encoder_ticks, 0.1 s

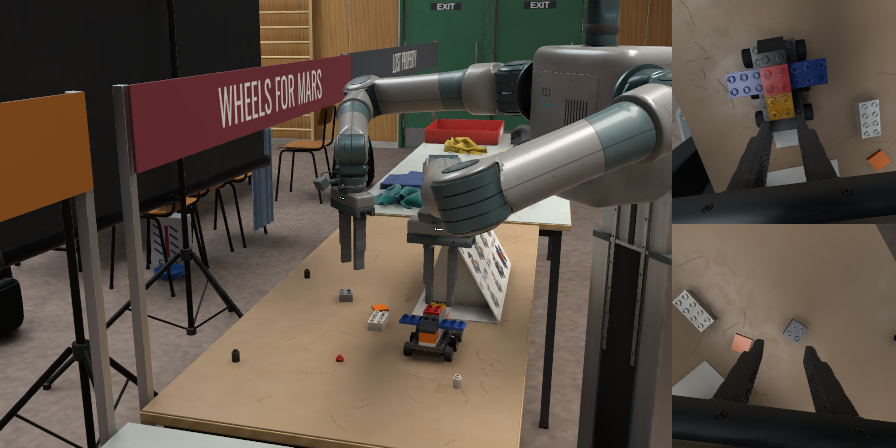R joints 82 61 -103 127 -105 77 -119, 455 -309 102, 0 0 -100, 13 -99 0, 52. L joints 76 9 -101 123 71 -87 -14, 367 -43 90, 0 0 -100, 77 -64 0, 31. Torso joints 733. Base. Camera 1033 1216 623, -32 -91 -26, -94 34 -1
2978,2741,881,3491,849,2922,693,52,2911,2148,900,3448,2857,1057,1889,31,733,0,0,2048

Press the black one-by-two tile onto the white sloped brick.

2979,2740,881,3490,850,2923,692,52,2909,2149,897,3447,2851,1059,1888,0,733,0,0,2048
